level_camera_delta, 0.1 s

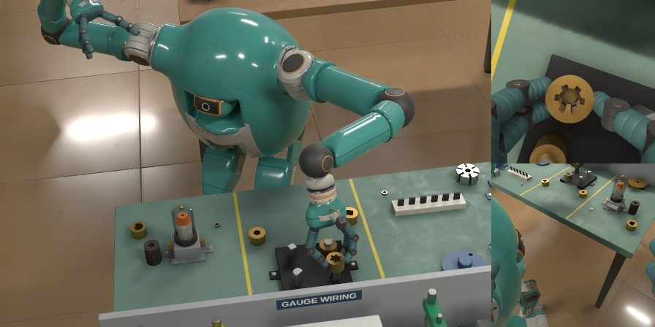R -411 1058 1862, 60 49 -64, -71 -4 -70, 126, tips 0 -75 146, 12 74 147, -12 74 147. L 117 1288 1266, 14 95 -29, -92 2 -38, 30, tips 0 22 144, 12 -25 146, -12 -24 146. Base. Camera 1360, -4 62 78, 100 6 0

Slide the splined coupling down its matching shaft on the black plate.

R500500500 L500505501500501500486t500469484i500525491m500528489 B500500500
